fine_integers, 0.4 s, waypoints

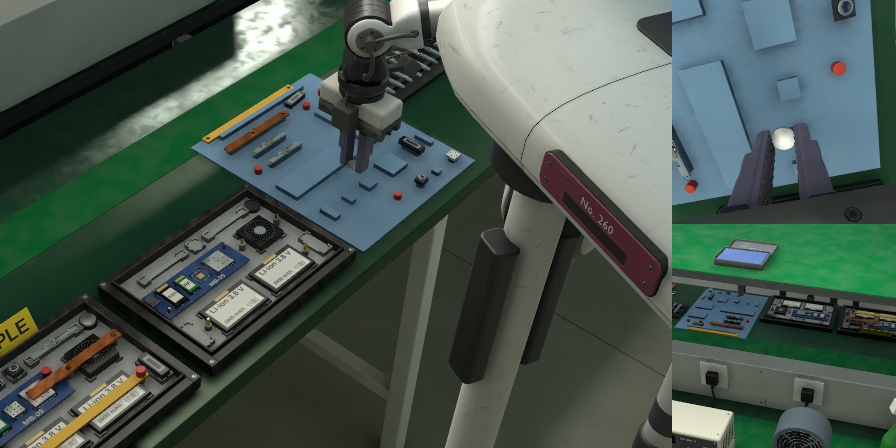R 642 18 61, 1 0 -100, -91 -42 0, 18. Base. Camera -419 656 1040, 64 -38 -67, -44 -89 7
64211,1838,6050,26448,-16954,107,1754,0,0,0

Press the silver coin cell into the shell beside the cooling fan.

64993,12218,5288,26496,-16974,108,0,-16,1,0
